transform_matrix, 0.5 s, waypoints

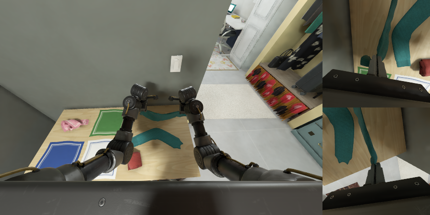R 564 -141 980, 17 -2 -98, 98 -7 17, 2. L 583 113 980, 17 -2 -99, -98 7 -17, 2. Base. Head 0 52. Camera 124 0 1591, 62 0 -79, 0 -100 0
right matrix: 0.072 0.982 0.174 0.564 0.997 -0.070 -0.018 -0.141 -0.006 0.175 -0.985 0.980; gripper: 0.002
left matrix: -0.077 -0.983 0.168 0.583 -0.997 0.075 -0.018 0.113 0.005 -0.168 -0.986 0.980; gripper: 0.002
base: 0.000 0.000 0.000
head: 0.000 0.909

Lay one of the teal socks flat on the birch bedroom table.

right matrix: 0.135 0.876 0.463 0.438 0.991 -0.120 -0.062 -0.120 0.001 0.467 -0.884 0.849; gripper: 0.000
left matrix: -0.143 -0.874 0.464 0.472 -0.990 0.124 -0.070 0.133 0.003 -0.470 -0.883 0.849; gripper: 0.000
